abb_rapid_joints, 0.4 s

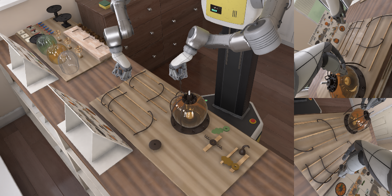R joints 53 67 -61 109 82 -59 -55, 637 -310 948, 35 -28 -89, -11 94 -33, 8, tips 17 34 122, 18 68 124, 7 47 80, -11 44 71. L joints 89 35 -107 131 31 -71 90, 496 -24 969, 9 20 -97, -78 62 6, 0, tips 19 -43 122, 20 -59 124, 7 -47 70, -11 -40 65. Torso joints 787. Base. Camera 1386 620 1903, -51 -51 -69, -63 77 -10
T_ROB_R: MoveAbsJ [53.1,67.4,-60.9,108.9,81.7,-59.3,-55.1], vmax, fine, tool0;
T_ROB_R: g_MoveTo 7.6;
T_ROB_R: Set_thumb [16.9,33.6,122.3];
T_ROB_R: Set_index [18.0,68.2,123.8];
T_ROB_R: Set_middle [7.1,46.5,80.1];
T_ROB_R: Set_ring [-11.3,43.8,71.1];
T_ROB_L: MoveAbsJ [89.3,35.5,-107.5,131.1,31.5,-70.6,90.2], vmax, fine, tool0;
T_ROB_L: g_MoveTo 0.0;
T_ROB_L: Set_thumb [18.5,-43.5,121.7];
T_ROB_L: Set_index [20.2,-58.8,123.7];
T_ROB_L: Set_middle [7.1,-47.1,69.5];
T_ROB_L: Set_ring [-10.7,-40.0,65.3];
Set_torso [787.5];
Set_base [0.0,0.0,0.0];

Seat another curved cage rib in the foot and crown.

T_ROB_R: MoveAbsJ [56.2,61.8,-58.5,89.0,98.6,-68.2,-51.3], vmax, fine, tool0;
T_ROB_R: Set_thumb [17.3,34.2,122.3];
T_ROB_R: Set_index [18.7,68.2,123.8];
T_ROB_R: Set_middle [7.1,46.7,80.3];
T_ROB_R: Set_ring [-11.3,43.6,70.6];
T_ROB_L: MoveAbsJ [86.9,35.5,-113.8,134.5,19.6,-74.2,88.9], vmax, fine, tool0;
T_ROB_L: g_MoveTo 0.4;
T_ROB_L: Set_thumb [20.5,-52.3,118.2];
T_ROB_L: Set_index [21.2,-49.3,118.3];
T_ROB_L: Set_middle [7.1,-47.1,69.4];
T_ROB_L: Set_ring [-10.7,-39.9,65.3];
Set_base [-0.2,-0.2,0.0];
